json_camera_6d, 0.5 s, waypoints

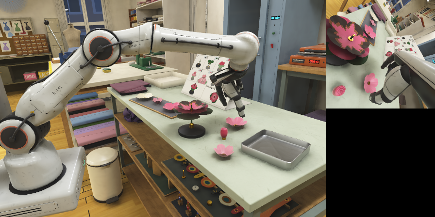R 282 -6 873, 36 83 42, -26 -34 90, 69, tips 21 5 177, 21 129 178, 9 61 105, -14 57 94, -30 55 85. Base. Camera 398, -6 -94 -34
{"arm": {"position": [0.282, -0.006, 0.873], "rotation": [-0.896, 0.436, -0.089, -0.256, -0.342, 0.904], "gripper": 0.069, "thumb": [0.021, 0.005, 0.177], "index": [0.021, 0.129, 0.178], "middle": [0.009, 0.061, 0.105], "ring": [-0.014, 0.057, 0.094], "little": [-0.030, 0.055, 0.085]}, "base": [0.000, 0.000, 0.000]}

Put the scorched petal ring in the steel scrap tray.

{"arm": {"position": [0.190, -0.064, 0.835], "rotation": [-0.881, 0.452, -0.138, -0.307, -0.324, 0.895], "gripper": 0.082, "thumb": [0.021, -0.004, 0.177], "index": [0.021, 0.138, 0.178], "middle": [0.009, 0.061, 0.105], "ring": [-0.014, 0.057, 0.094], "little": [-0.030, 0.056, 0.084]}, "base": [0.000, 0.000, 0.000]}
